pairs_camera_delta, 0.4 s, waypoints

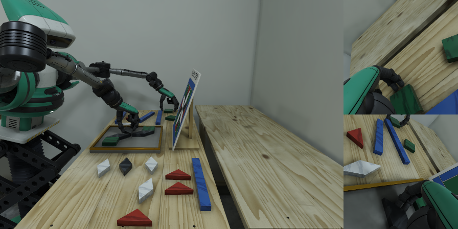R -193 63 961, 0 96 27, 73 -19 66, 33, tips 14 23 124, 24 71 125, 6 71 125, -10 43 56, -22 42 51. L -20 -33 1348, 0 96 27, -100 -3 9, 64, tips 15 -7 125, 24 -86 125, 6 -86 125, -10 -40 66, -22 -39 60. Base. Camera 1155, 0 -96 -27

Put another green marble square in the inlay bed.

R: position x=-1 y=+0 z=+0 rotation rx=-0.1 ry=-0.4 rz=+0.2 grip=+6 thumb thumb_x=+0 thumb_y=-3 thumb_z=+0 index index_x=+0 index_y=+4 index_z=+0 middle middle_x=+0 middle_y=+4 middle_z=+0 ring ring_x=+0 ring_y=+0 ring_z=+0 little little_x=+1 little_y=-1 little_z=+0 | L: position x=+0 y=+0 z=+0 rotation rx=+0.0 ry=-0.5 rz=+0.5 grip=-28 thumb thumb_x=+0 thumb_y=-16 thumb_z=-1 index index_x=-1 index_y=+10 index_z=+0 middle middle_x=+0 middle_y=+10 middle_z=-1 ring ring_x=+0 ring_y=-1 ring_z=-3 little little_x=+1 little_y=-1 little_z=-3 | base forward=+0 left=+0 turn_left=+0.0
